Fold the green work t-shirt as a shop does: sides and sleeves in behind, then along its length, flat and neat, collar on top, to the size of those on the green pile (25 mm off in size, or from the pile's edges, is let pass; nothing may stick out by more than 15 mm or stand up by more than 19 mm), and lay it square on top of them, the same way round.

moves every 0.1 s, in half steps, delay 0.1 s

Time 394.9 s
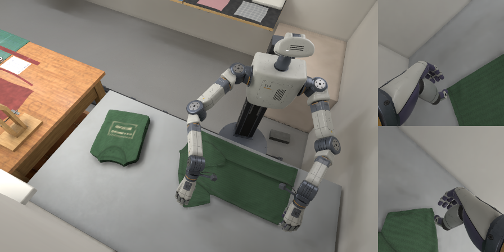C557 R511803335500600501458500409037t515522624i521574625m504574625r487575622l472577609e524760439 L630807311500600500542500591037t515478624i521427625m504426625r487425622l472423609e693768395

R493552482 L500540498
R498550488498502500500 L500536500
R498544494 L500532500
R498536496 L500526500
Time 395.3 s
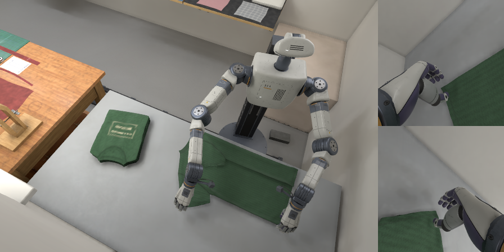C557 R510813331500600500458500409040t515520624i521574625m504575625r487575622l472577609e529763436 L630814310500600500542500591040t514480624i521426625m504426626r487425622l472423609e692772396

R498522498500500500500 L500516500
hold
hold
hold
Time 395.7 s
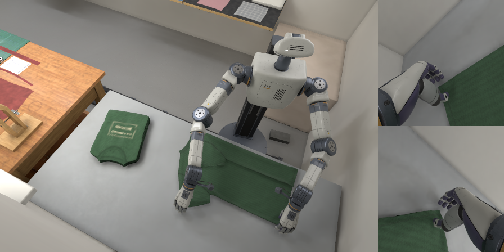C557 R509817331500600500458500409040t515520624i521574625m504575625r487575622l472577609e530764435 L630817310500600500542500591040t514480624i521426625m504426626r487425622l472423609e692773396

hold
R500500500
R500504500 L500502500
R500506500 L500506500
R500510500 L500510500
R502510500 L500512500
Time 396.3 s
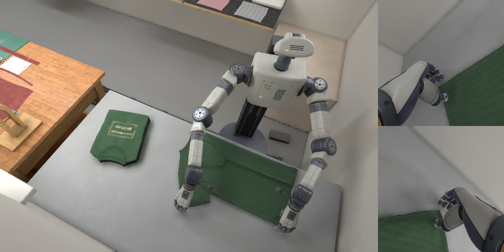C557 R509818331500600500457500410040t515520624i521574625m504575625r487575622l472577609e530765435 L630818310500600500542500591040t514480624i521426625m504426626r487425622l472423609e692773397

R502512500 L500512500
R500512500 L500512500
R500512500 L500512500
R500512500 L500512500
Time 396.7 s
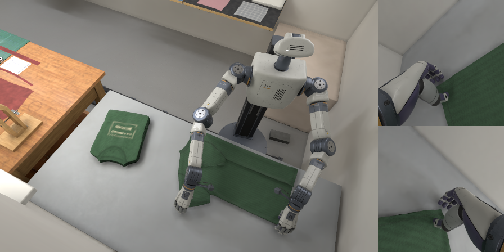C557 R509820331500600500457500409040t515520624i521574625m504575625r487575622l472577609e531766435 L630820310500600500542500591040t514480624i521426625m504426626r487425622l472423609e691774397

R500510500 L500510502
R500510502 L500508502
hold
R498502498 L500502498t501501501
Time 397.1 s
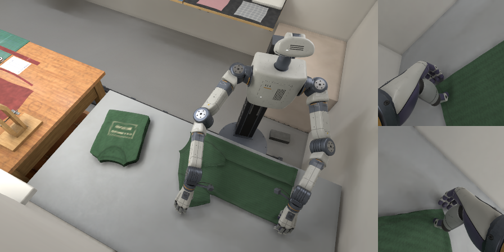C557 R510821331500600500458500409039t514520624i521574625m504575625r487575622l472577609e531766435 L630821310500600500542500591039t514480624i521426625m504426626r487425622l472423609e691774397

R498502498t501498500 Lt501502501
hold
hold
hold
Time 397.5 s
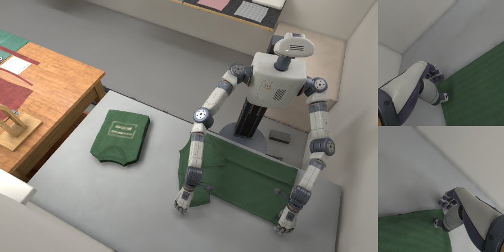C557 R510821331500600500458500409040t515519624i521574625m504575625r487575622l472577609e531766435 L630821310500600500542500591040t515480625i521426625m504426626r487425622l472423609e691774397

hold
R500502500
R500504500 L500504500
R500506500 L500506500
R500506500t501499501 Lt501502500
R500508500 L500508500
hold
R500510500
L500510500
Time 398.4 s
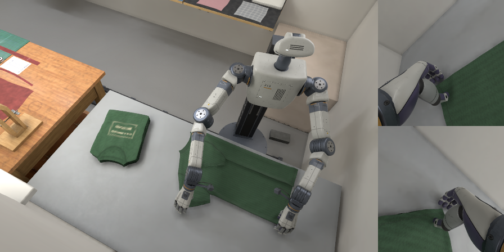C557 R510821331500600500458500409039t515520624i521574625m504575625r487575622l472577609e531766435 L630821310500600500542500591039t515480624i521426625m504426626r487425622l472423609e691774397

Rt500497500
hold
L500510498
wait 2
Rt500501500i500497500m500496500r500496500l500496500 Lt501499501i500503500m500504500r500504500l500504500
R500510500t500504500i500495500m500495500r500495500l500494500 L500510502t500496500i500505500m500505500r500505500l500505500
R500510502m500495500r500495500 L502510504m500506500r500505500l500505500
R500510504i500495500m500495500r500495500l500495500 L502510504t500495500i500504500m500506500r500505500l500505500
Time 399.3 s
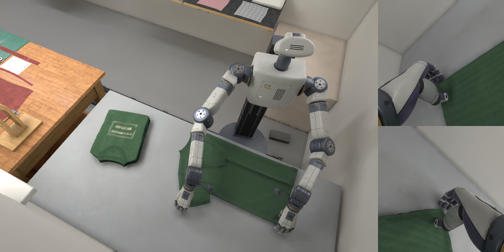C557 R510821331500600500458500409034t515522624i521571625m504571625r487571622l472572609e531766435 L630821311500600500542500591034t514479624i521429625m504430626r487429622l472427609e692775397

R500510504t500504500i500495500m500495500r500495500l500495500 L502510504t501496500i500504500m500506500r500505500l500505500
R502510504i500495500m500495500r500495500l500495500 L502510504t501497500i500504500m500506500r500505500l500505500
R502510504t500503500i500495500m500494500r500494500l500495500 L504510504t501496500i500505500m500506500r500505500l500505500
R500510504t500503501i500495500m500494500r500495500l500495500 L502510504t501497500i500505500m500506499r500505500l500505500
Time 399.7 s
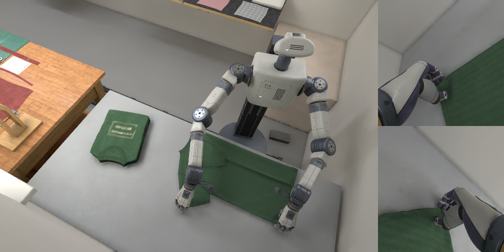C557 R511821333500600500458500409023t515527624i521565625m504565626r487565622l472566609e529767437 L631821312500600500542500591023t514474624i521434625m504437626r487435622l472433609e693775398

R500510504t501503501i500495500m500494500r500494500l500495500 L502510504t500497500i500505500m500506499r500505500l500505500
R502512504t500503501i500495500m500494500r500494500l500495500 L502510504t500497501i500505500m500505500r500505500l500505500
R502512504t500504500i500495500m500494500r500494500l500495500 L502510504t501497501i500505500m500504500r500505500l500505500
R500512506t500505500i500495500m500494500r500494500l500495500 L504510504t501497501i500505500m500505500r500505500l500505500
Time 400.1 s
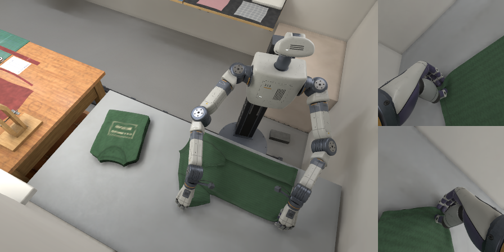C557 R511821334500600500457500409012t514531624i521559626m504558626r487557622l472560609e528768438 L631821313500600500542500591012t514469624i521440625m504444625r487441622l472439609e695776398

R500512506t501505500i500494500m500494500r500494500l501495500 L504512504t501496500i500505500m500505500r500505500l501505500
R500512506t501504500i500494500m500494499r500494500l501495500 L504512504t501495500i500506500m500505500r500506500l501505500
R500512504t500504500i500494499m500494499r500494500l500495500 L502512504t500496500i500506500m500505500r500506500l500505500
R500512502t500504500i500493498m500495499l500495500 L502510502t500496500i500507499m500505499r500506500l500505500
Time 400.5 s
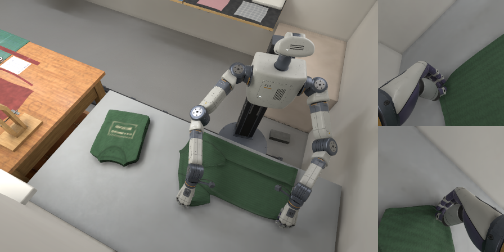C557 R512821335500600500457500409000t515537624i521553626m504551626r487550622l473554609e526768440 L632821314500600500542500591002t515464624i521445626m504449626r487448622l473446609e696777398

Rt500504500l500496500 Lt500495500i500508498m500505499l500505500
Rt500504499i500497499 Lt500497500i500506498m500502499
Rt502520492i498488495m501493496 Lt502486495i499510496m501506497
R498510498t504533483i497480491m502489494 Lt504470486i498519492m501511494
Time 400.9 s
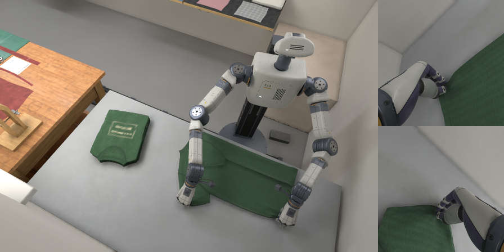C557 R512821335500600500458500409000t515538624i522552626m503549626r487547622l472549609e526768440 L632821314500600500542500591000t515463625i522448626m504449627r487453622l472451609e697777398

Rt506540477i497476488m502487492 Lt506458476i497526487m502515492
R498510498
hold
Rt505537478
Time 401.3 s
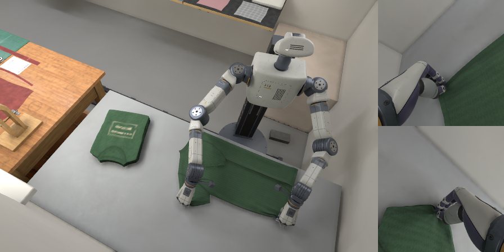C557 R512821335500600500458500409000t516542623i522551626m504549626r487547622l472549609e526768440 L632821314500600500542500591000t515461624i521448626m502451626r487453622l472451609e697777398

R500510498
hold
hold
hold
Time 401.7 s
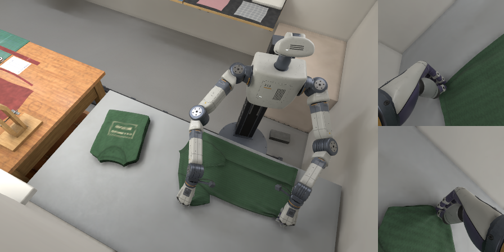C557 R512821335500600500458500409000t515544623i522551626m503549626r487547622l472549609e526768440 L632821314500600500542500591000t516460624i521447626m502452626r487453622l472451609e697777398

hold
hold
hold
Rm502486493
